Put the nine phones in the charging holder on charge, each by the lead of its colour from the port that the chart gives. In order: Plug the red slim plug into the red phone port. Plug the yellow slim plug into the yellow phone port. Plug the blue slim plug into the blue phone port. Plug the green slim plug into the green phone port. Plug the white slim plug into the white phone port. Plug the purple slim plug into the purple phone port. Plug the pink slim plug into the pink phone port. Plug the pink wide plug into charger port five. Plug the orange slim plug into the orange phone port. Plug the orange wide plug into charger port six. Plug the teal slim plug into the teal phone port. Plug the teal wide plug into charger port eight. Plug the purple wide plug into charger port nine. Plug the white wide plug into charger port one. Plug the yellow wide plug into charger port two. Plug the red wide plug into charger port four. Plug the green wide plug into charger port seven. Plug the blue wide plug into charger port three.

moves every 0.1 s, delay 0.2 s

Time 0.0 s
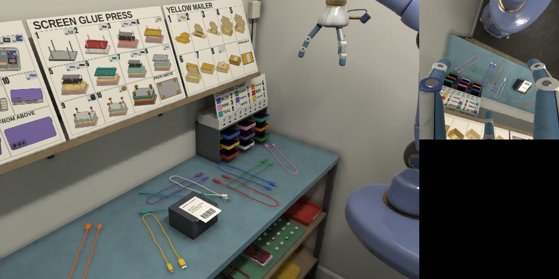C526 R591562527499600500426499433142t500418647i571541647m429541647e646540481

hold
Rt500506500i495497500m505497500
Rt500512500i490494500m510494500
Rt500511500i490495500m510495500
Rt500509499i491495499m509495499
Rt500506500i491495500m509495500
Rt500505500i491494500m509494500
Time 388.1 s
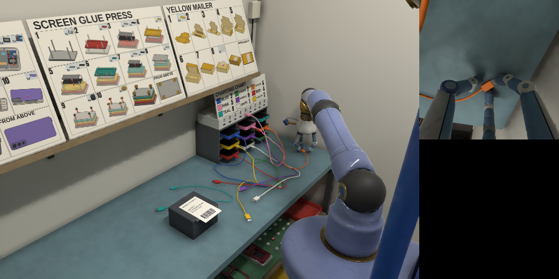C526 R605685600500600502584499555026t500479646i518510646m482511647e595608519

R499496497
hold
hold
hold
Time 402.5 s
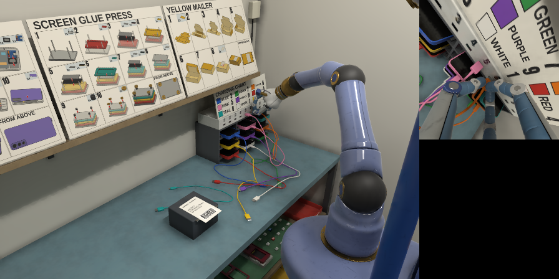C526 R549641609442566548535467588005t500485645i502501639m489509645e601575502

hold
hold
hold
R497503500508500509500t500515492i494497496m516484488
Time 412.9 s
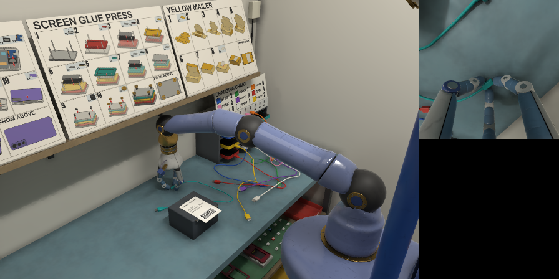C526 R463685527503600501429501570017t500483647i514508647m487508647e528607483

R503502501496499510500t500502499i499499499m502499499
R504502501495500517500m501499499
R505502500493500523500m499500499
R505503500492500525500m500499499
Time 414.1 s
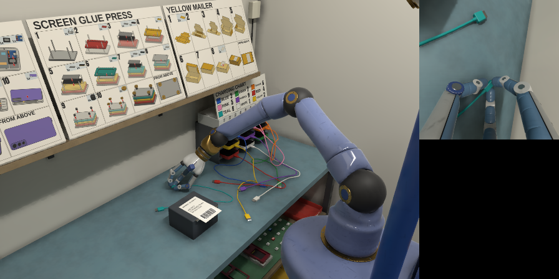C526 R465685527427565479445462575012t500488645i512507646m488510646e576602514

R500502501497500511500
R500501500498500506500
R500501500
hold
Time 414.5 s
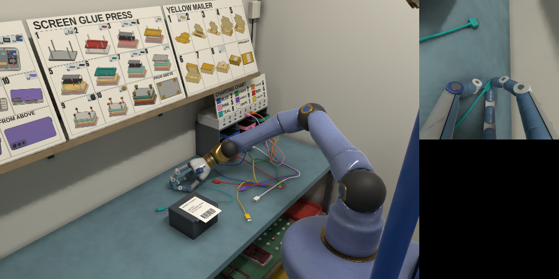C526 R465685528415548476454456577012t500486646i512507646m488509646e585614519

hold
Rt500502499i496498498m505494497
Rt500505497i492495495m509491494
R500498500t500509496i489493493m513489492
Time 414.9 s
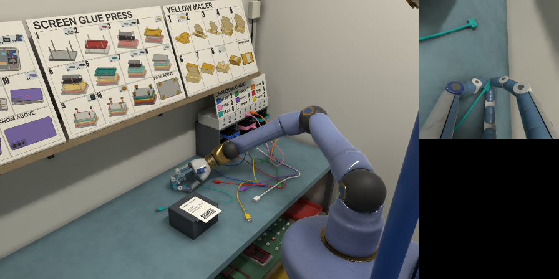C526 R465685528415547476454456577011t500486646i511507646m489509646e586614519

R500493500m511489493
R500488500t500506498i500500501m506492496
R500486500t500506497
R500490500i501502501m506491495
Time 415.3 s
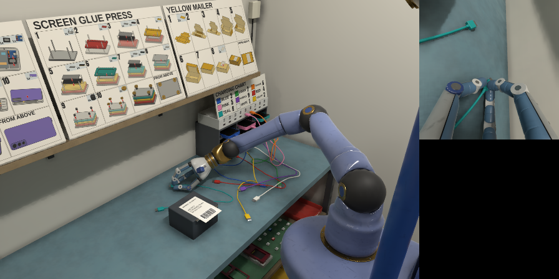C526 R465681528415547476454456577005t500486646i505502642m490508646e586612519

Ri500501500
hold
hold
Rt500507497i498499499m506490495
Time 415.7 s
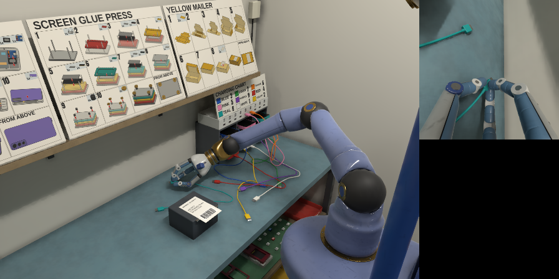C526 R465680528415547476454456577006t500486646i505503643m490507646e586610519

hold
Rt500508497m507489495
Rt500508496
Rm508489494
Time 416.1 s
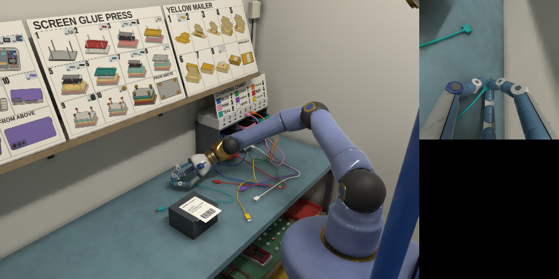C526 R465680528415547476454456577005t500486646i505503642m490507646e586610519

Rt500509496i498499499
R501498499m508489493
R507493495501502498500m509488493
R515486490501505495500t500510495
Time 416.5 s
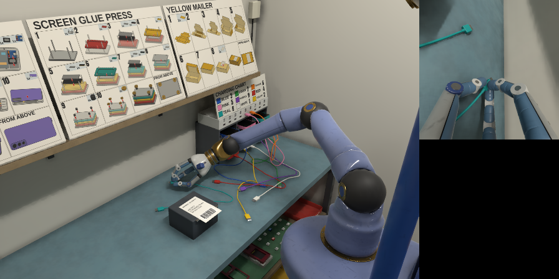C526 R466679527415548477454456577005t500486646i504503642m490507646e586610519

R525478483502507493500
R531471479502509491500i497499498m509487492
R531466480501511489500i498499498
R527462483501512489500
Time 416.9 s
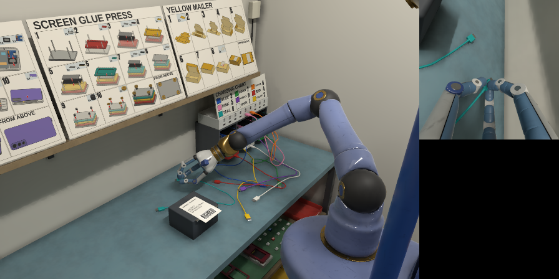C526 R475670521418556487458458581005t500486646i504503642m490506646e594592513

R521457488501512490500
R516453492500513491500i499500500
R513451494499514491500
R511450495499513492500
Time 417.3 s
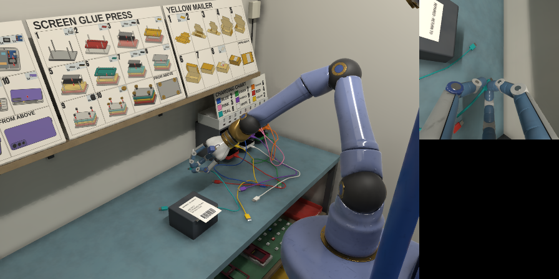C526 R486652516426567502469463588004t500486646i503502641m489506646e594563490

R509449497500513494500
R507448499500514496500t499510495i501500500
R505447500499514497500
R503447501499513499500
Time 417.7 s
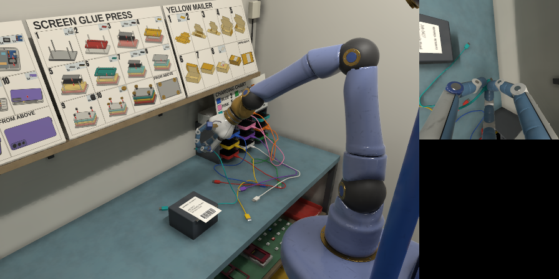C526 R490627515435574518487466593004t500486646i504502641m489506646e589547459

R501447502500513500500
R501447502500513499500
R501448502500513499500
R501450503501513500500
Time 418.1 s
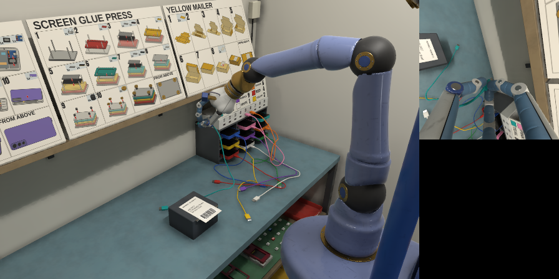C526 R491603515440575529505467594005t500486646i504503641m490506646e589544444

R501458502501510501500
R501468501501507502500
R501473501502506502500
R501475501502506502500t499510495i501500501
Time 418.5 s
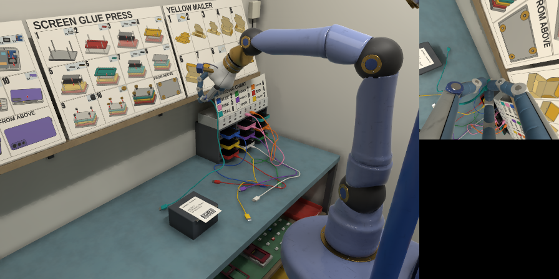C526 R492588516443573538518466592005t500486646i504503641m490506646e590544439

R501477501501505502500
R500479500501504501500
R500480500501504501500
R500480501502504502500
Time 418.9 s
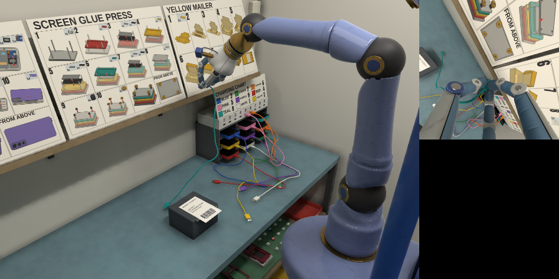C526 R493577517445571543526465590005t500486646i505503642m490506646e590544438

R501481501502504501500
R501482500501504501500
R501483501501504501500
R501483501501504501500
